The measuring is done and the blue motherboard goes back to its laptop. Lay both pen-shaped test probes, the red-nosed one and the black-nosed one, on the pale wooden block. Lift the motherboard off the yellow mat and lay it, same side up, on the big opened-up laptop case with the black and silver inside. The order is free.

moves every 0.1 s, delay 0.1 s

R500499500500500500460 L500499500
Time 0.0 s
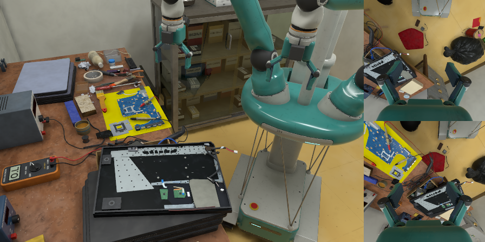C538 R494606467500600500591500459096e546547516 L575597420500600500591500459096e641552447

R497504502499504501460
R491513504498509503460
R486521506498514504500
R484525507497516504460
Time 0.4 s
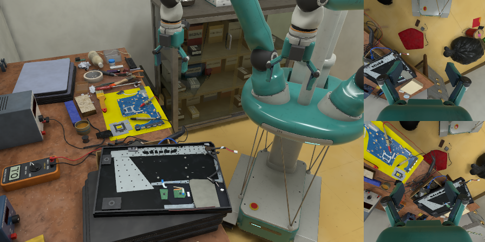C538 R490612468496600498585502448079e546548516 L575597420500600500591500459096e641552446

R483527507497517505460
R483527507497518505460
R483527507497518505470
R483527507497518505500
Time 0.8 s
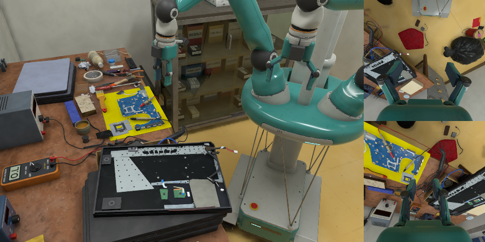C538 R482625471489599496568504427025e544549517 L575598420500600500591500459096e641552446

R483526507497517505500
R483526507497517505500
R482527507497518505500
R482527507497518505500
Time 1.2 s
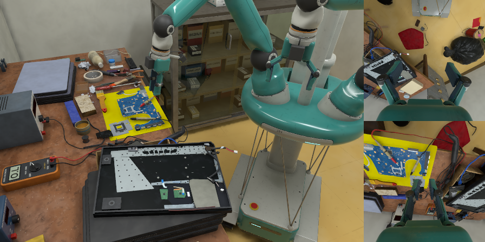C538 R474637474480598495545505411022e539552515 L575597420500600500591500459096e641552446

R483526507497518506500
R483526507497517506500
R483527508497517505500
R483527507497518505500
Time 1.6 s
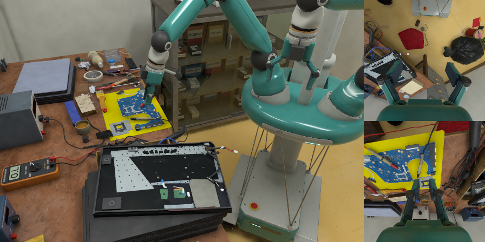C538 R466650477472596497519503402022e533556513 L575597420500600500591500459096e641552446

R485524507497517505500
R487521506498514504500
R491514504499509503500
R496505502499504501500
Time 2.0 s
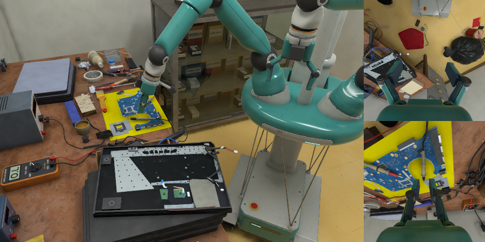C538 R461660479466594501498500400022e528561511 L575598420500600500591500459096e641552446

hold
L501498501
R500498500
hold
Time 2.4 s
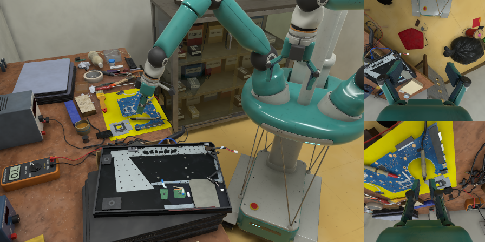C538 R460660480466594501497500400022e528561511 L575597420500600500591500459096e641552447

R500498500
R500497501
hold
hold
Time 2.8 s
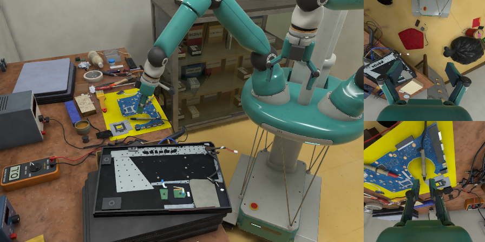C538 R460659480466594501498500400022e528561511 L575597420500600500591500459096e641552447

R500499500500500501500
R501505501501500505500
R501511501501501509500
R502515501500500511500
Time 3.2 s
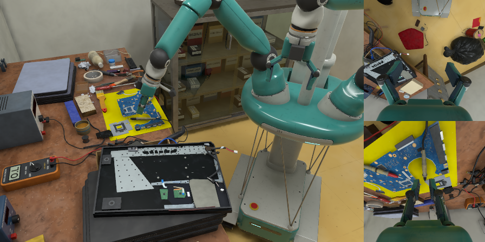C538 R461662480460591502497501400022e528561511 L575597420500600500591500459096e641552447

R502516500500500510500
R502516500500500506500
R501514499499500503500
R500508501
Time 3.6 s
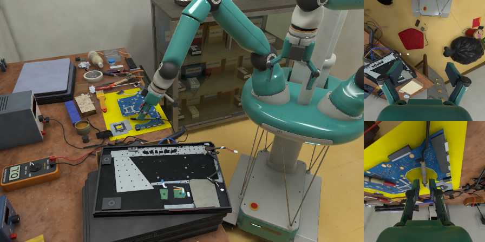C538 R461670480451587501497500400022e525564509 L575597420500600500591500459096e641552447

R500502501500500501500
hold
hold
R500498500500500500477
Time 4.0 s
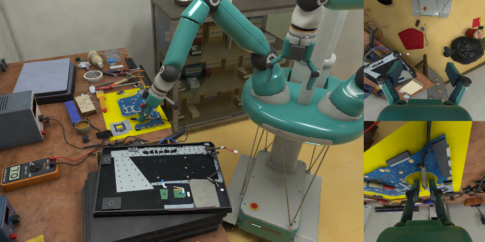C538 R461670480450587501497500400022e525564509 L575597420500600500591500459096e641552447

hold
hold
hold
hold
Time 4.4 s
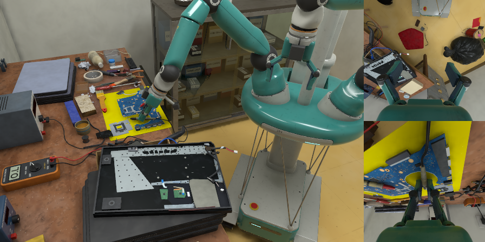C538 R461670480450587501497500400010e525564509 L575597420500600500591500459096e641552447

hold
R500497501500500499500
R500489501500500496500
R500481501500500493500
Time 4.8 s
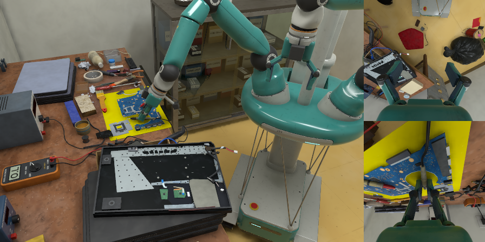C538 R461669480452588501497500400010e526563510 L575597420500600500591500459096e641552447

R501474501500500490500
R501470500500500489500
R502471499500500489500
R502473499499500489500
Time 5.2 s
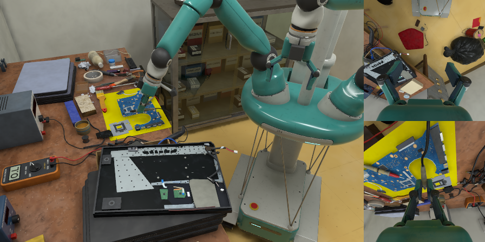C538 R461657480466594502497501400010e529559512 L575597420500600500591500459096e641552447

R502483500499499493500
R501494500500499497500
hold
R500499500
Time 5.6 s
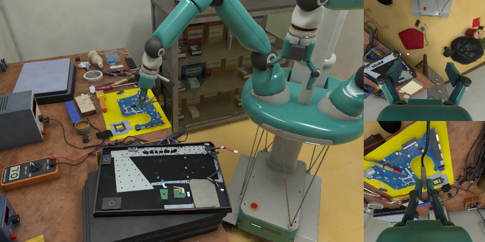C538 R462653480473596501498500400010e530559512 L575597420500600500591500459096e641552447

hold
R502499501
R516500502500497500500
R534502504500493500500
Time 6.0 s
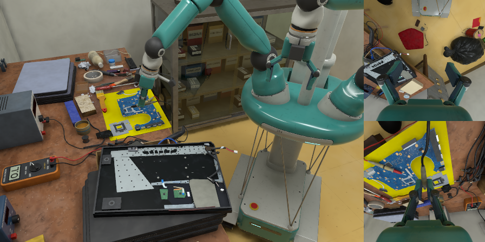C538 R465653480473596501499500400010e531558513 L575597420500600500591500459096e641552447

R547502504500491499500
R552502503500490498500
R552498494500491499500
R549493482500494499500
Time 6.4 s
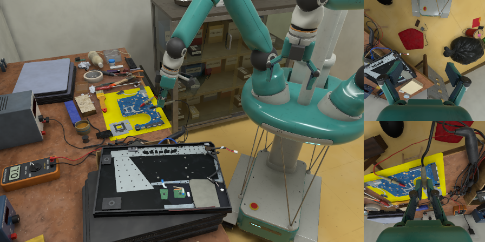C538 R486654480473596497514500401010e542550518 L575597420500600500591500459096e641552446

R541486470
R533481462
R524475458500501499500
R515469459499503500500
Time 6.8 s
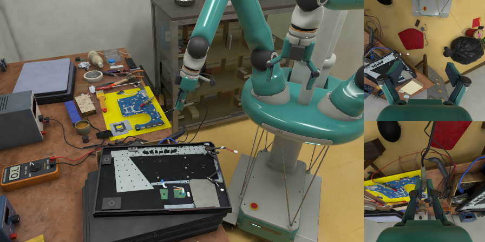C538 R501646465474596497515501401010e547547516 L575597420500600500591500459096e641552446

R502462465499504501500
R488456472500505502500
R478454479500505502500
R473454484499505503500
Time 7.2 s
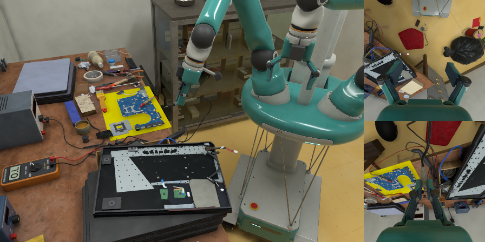C538 R498628452471596498508501400010e548547512 L575597420500600500591500459096e641552447

R471454487499506503500
R470454487500506503500
R470454486500505503500
R470454486500505504500
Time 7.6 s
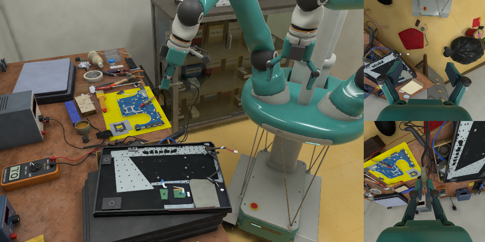C538 R485608446468595500500500400010e545549505 L575597420500600500591500459096e641552447

R470454488499505506500
R469455489498505507500
R468455490495505510500
R467455491493505513500
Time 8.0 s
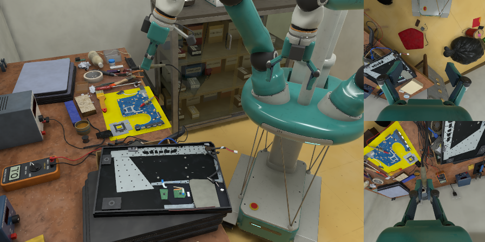C538 R471588440458591499492496400010e540555494 L575597420500600500591500459096e641552447

R469458494492505516500
R471462496491504517500
R472464497490503517500
R474466498490503517500 L500499501
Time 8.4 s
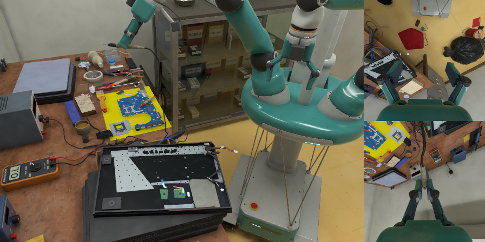C538 R459571438438578491489480403010e539557490 L575597420500600500591500459096e641552447

R475467498490503517500
R475468498490503517500
R475467498490503516500
R475468498490503516500
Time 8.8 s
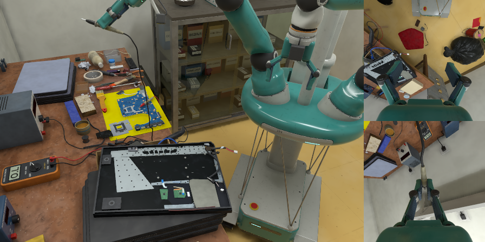C538 R447557437420558484491463407010e539557491 L575597420500600500591500459096e641552447

R473479498491504515500
R471494499492504513500
R475519501496504506500
R482541502500503498500
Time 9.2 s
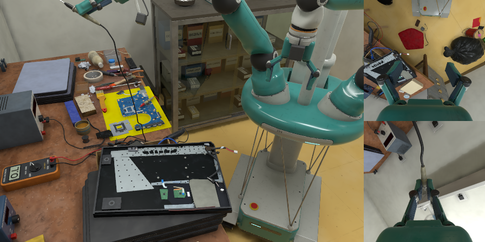C538 R436556437411543484493452412010e536559491 L575597420500600500591500459096e641552447

R487551502503503494500
R489553503503503493500
R489554503503503492500
R489553503503503492500
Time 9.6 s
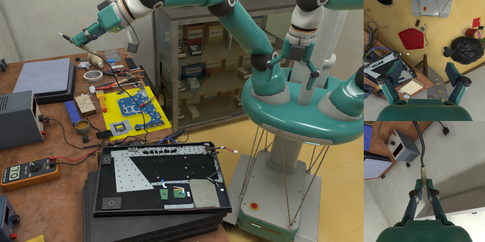C538 R430580437415552490484457411010e532563491 L575597420500600500591500459096e641552447

R489553503503503493500
R490553503503503493500
R490553503503503492500
R489552503503503492500
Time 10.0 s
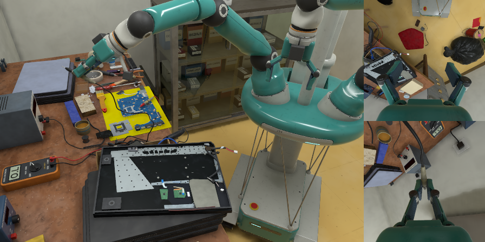C538 R425604438421561496476463410010e525571487 L575597420500600500591500459096e641552447

R489552503503503493500
R489552503503503493500
R488551509503503493500
R488549516503504493500
